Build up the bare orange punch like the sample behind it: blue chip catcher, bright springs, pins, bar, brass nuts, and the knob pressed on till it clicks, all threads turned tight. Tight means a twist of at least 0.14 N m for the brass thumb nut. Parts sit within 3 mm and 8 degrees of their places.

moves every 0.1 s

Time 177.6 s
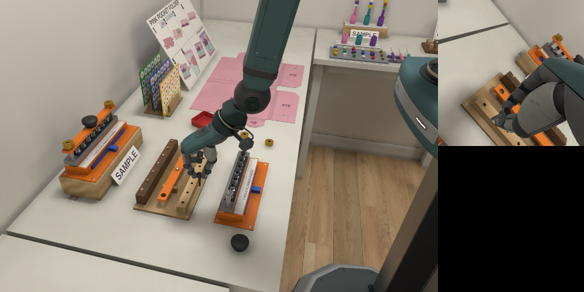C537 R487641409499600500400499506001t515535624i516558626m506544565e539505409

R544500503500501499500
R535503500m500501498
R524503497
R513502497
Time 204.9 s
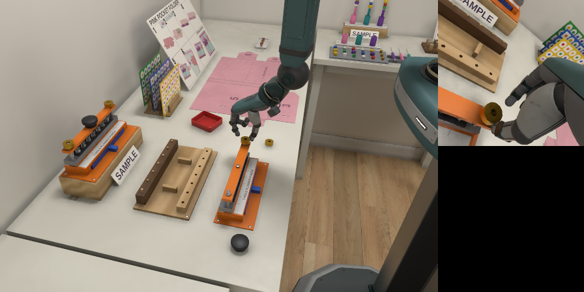C537 R513646455500600500413500549018t512522625i515567625m506543574e548506441

R487500484500495500500i500501500
R488500480500494500500t506504500i500502500
R496500479500495501500t510508500
R514500480t510512499
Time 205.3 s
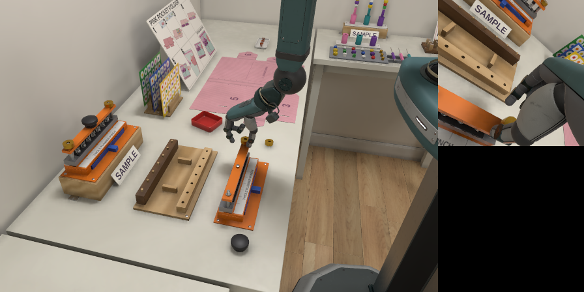C537 R511646447500600500409500542018t515523625i515569625m506543574e545506436

R525500489500501500500
R521499505500504500500t500501500
R513500517500506500500t497498500
R514501522500507499500
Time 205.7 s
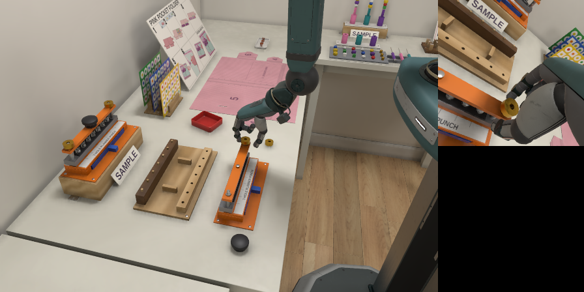C537 R518646449499600500412499547020t516526624i516577626m506543574e547505438

R506501523500506499500i499491499
R487500521500503500500i500489499
R474500511500499500500i500495499
R479501495500496500500i500499500
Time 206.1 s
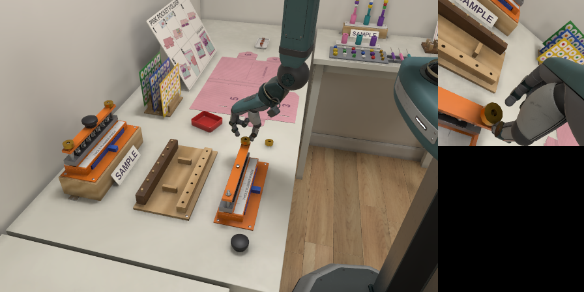C537 R513646455500600500413500549018t512522624i515567625m506543574e548506441

R487500484500494500500i500501500
R488500480500494500500t506505500
R496500479500495501500t510508500i500501500
R514500480t510512500
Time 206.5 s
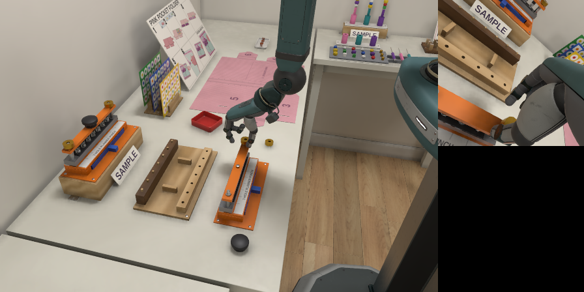C537 R511646447500600500409500542018t515523624i515568625m506543574e545506436

R526500490500501500500t505508499
R521500505500504500500t500501500
R513500517500506500500t498499500
R513501522500507499500t497498500
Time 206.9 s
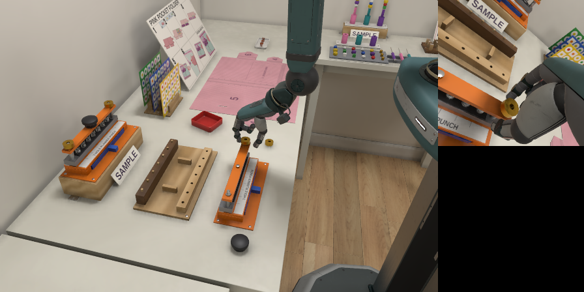C537 R518646449499600500412499547019t517526624i516577626m506543574e546506438

R515501519500506499500i499491499
Rt499499500i500489499
R503500502500501500500
Ri500499500
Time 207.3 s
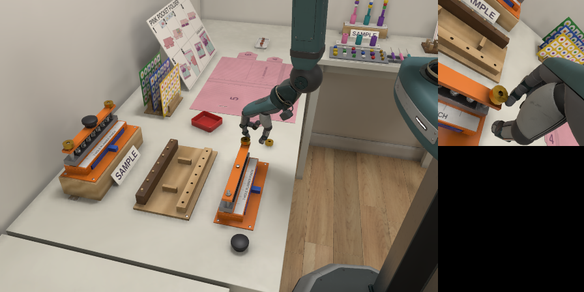C537 R521646453500600500414500550015t515525624i515567625m506543574e548506441

Ri500502500
hold
R497500501
R484500508
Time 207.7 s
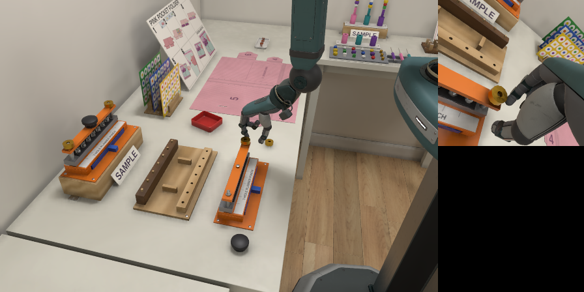C537 R521647453500600500414500550016t515525624i515569625m506543574e548506441

R472499513500499500500
R475499503500497500500
R484500487500495500500
R488500479500494500500
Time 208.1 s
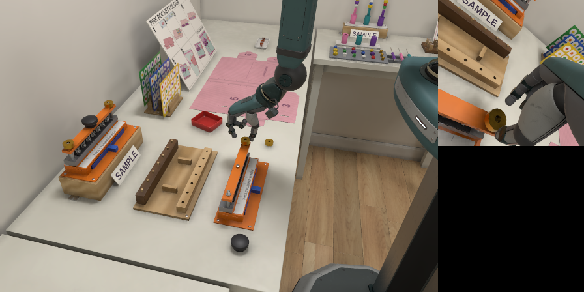C537 R512646453501600500411501546022t506519624i515569625m506543574e547506439

R490500478500494501500t509504500
R504500479t512510500
R522500483t509512499
R525500497500502500500t502504500
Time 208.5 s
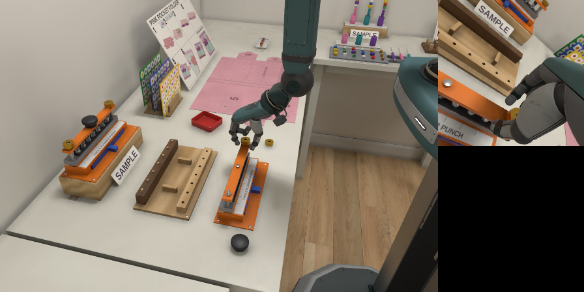C537 R516646445500600500409500542015t518526624i515569625m506543574e545506435

R517500512500505500500t499500500
R512501520500507500500t497498500
R512501523500507499500i499494499
R498500523i499490499
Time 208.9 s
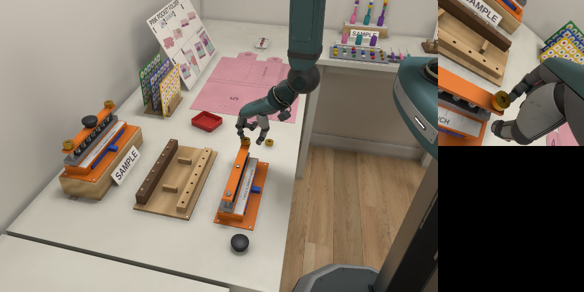C537 R520647453500600500413500550018t516525624i515572626m506543574e548506440

R479500518i499490499
R475500503500498500500i500497500
R484500488500495500500i500501500
R488499481500494500500
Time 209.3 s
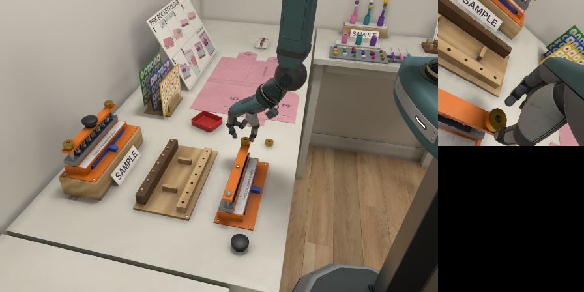C537 R512646453500600500411500546022t508518624i515568625m506543574e547506439

R490500479500494500500t508506500
R504500479t510510500
R522500483t507512499
R525500497500502501500t502504500
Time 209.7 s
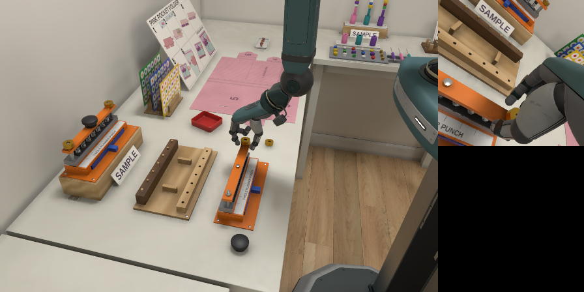C537 R516646445500600500409500542014t517527624i515569625m506543574e545506435

R517500512500505500500t499500500
R512501520500507500500t498498500
R512501523500507499500t498498500i499494499
R498501523i499490499
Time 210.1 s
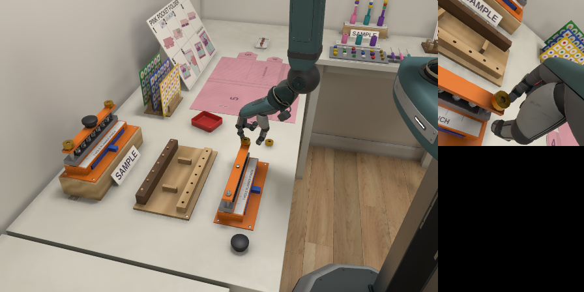C537 R520647453500600500413500549017t516525624i515572626m506543574e548506440

R478500518i500490499
R475500503500498500500i500497500
R484500488500495500500i500501500
R488500481500494500500
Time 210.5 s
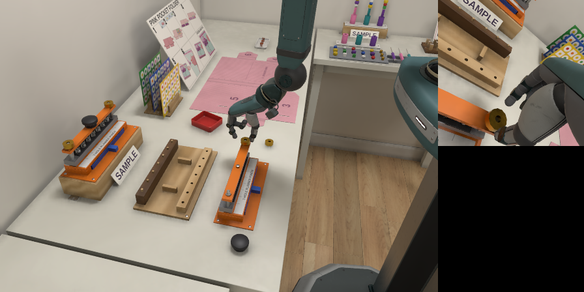C537 R512647453501600500411501546022t507519624i515568625m506543574e547506439

R490500479500495501500t509505500
R504500479500497501500t511510500
R522500483t508512499
R525500497500502500500t501504500
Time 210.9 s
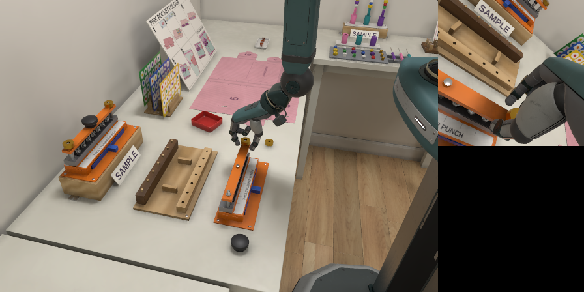C537 R516647445500600500409500542015t518526624i515569625m506543574e545506436

R517500512500505500500t498500500
R512501520500506500500t497498500
R512501523500507499500i499494499
R498501523i499490499
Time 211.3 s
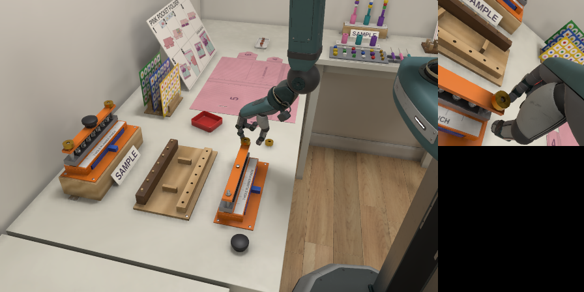C537 R520647453500600500413500550017t515525624i515572626m506543574e547506440

R478500518500501500500i500490499
R475500503500498500500i500497500
R484500488500495500500i500501500
R489499481500494500500
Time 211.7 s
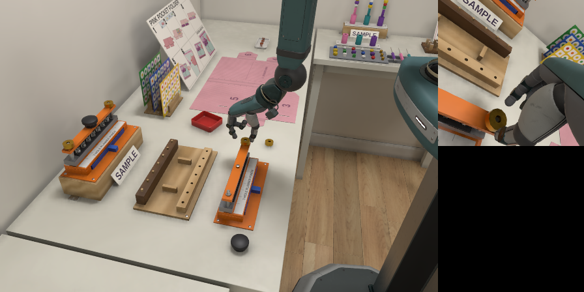C537 R512647453500600500411500546022t507519624i515568625m506543574e547506439

R490500479500494500500t509505500
R504500479t511510500
R522500483500499501500t508512499
R525500497500502501500t502504500
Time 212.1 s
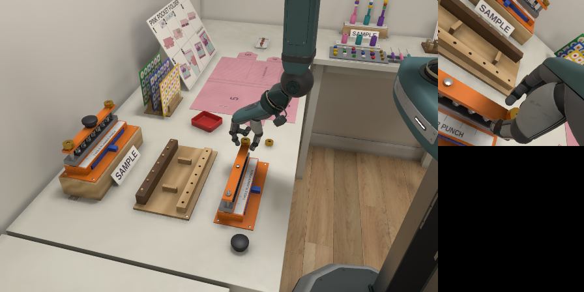C537 R516647445500600500409500542014t518527624i515569625m506543574e545506436

R517500512500505500500t498500500
R512501520500507500500t497498500
R515501522500507499500i499493499
R513501515499505499500i499489499
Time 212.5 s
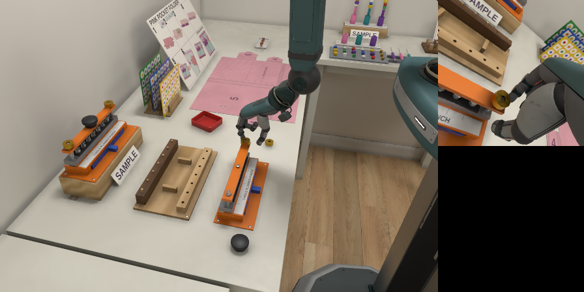C537 R521647452500600500413500550017t515525624i515572626m506543574e547506440

R506500505i500490499
Ri500498500
Ri500501500
Ri500502500
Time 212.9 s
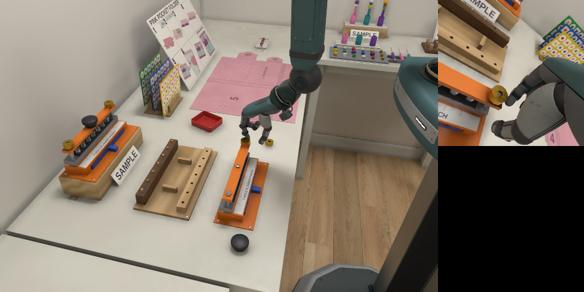C537 R522647453500600500414500551015t515525624i515568625m506543574e548506442

hold
R491500504
R477501512
R472501509500498500500
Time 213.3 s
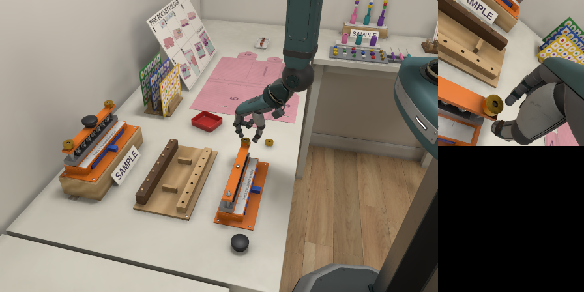C537 R516647456500600500414500550016t515525624i515569625m506543574e548506442

R480500495501495500500
R487500482501494500500
R487500478500494501500
R496500478500496501500t511507500
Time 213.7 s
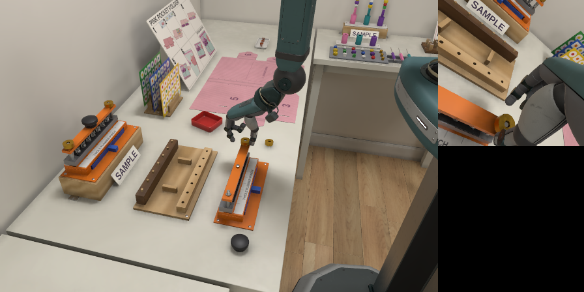C537 R511647449500600500410500543026t509515625i515569625m506543574e545507437

R514500480500498501500t512512500
R526500489500501500500t506509499
R521500505500504500500t500502500
R514500517500506500500t498499500
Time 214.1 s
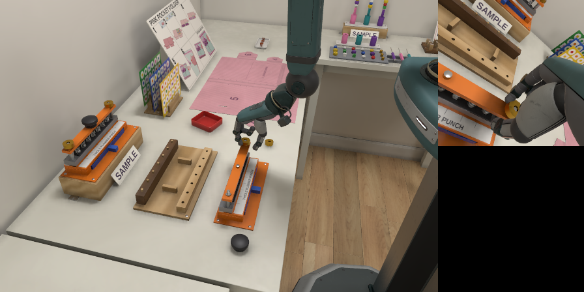C537 R517647447499600500410499544016t517527624i517572626m506543574e545506437

R513501522500507499500
R507501526500506499500i497494499
R489501527t499499500i498489499
R476500514500500500500i499493499
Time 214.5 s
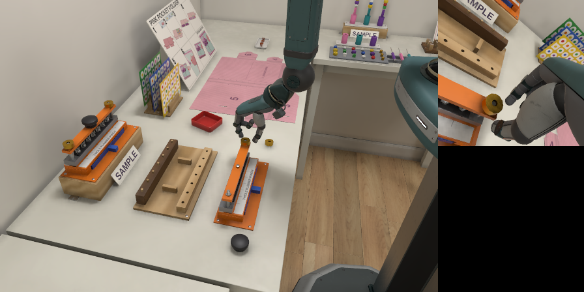C537 R516647456500600500413500550015t516525624i515568625m506543574e548507442

R479500494500497500500i500499500
R487500483500495500500i500501500
R488499480500494500500
R497500477500495500500t514504501
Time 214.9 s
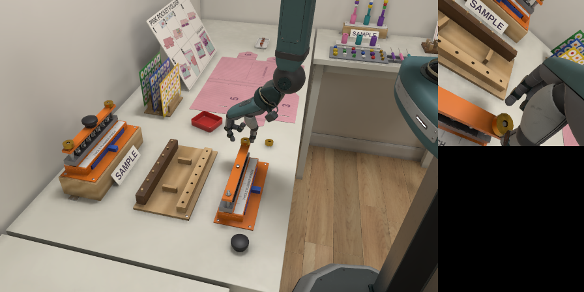C537 R511647450501600500410500543024t496517622i515568625m506543574e545507438

R514500476t520508501
R524499488500501501500t519512500
R521500507500504500500t503503500
R512500519500506500500t498499500
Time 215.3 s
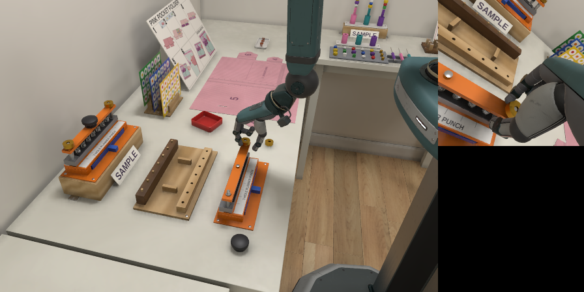C537 R517647447500600500410499544016t519527624i517572626m506543574e545507437

R506501520500506500500t495498500
R506501518i497495499
R506500512500503499500i498493499
Ri499493499
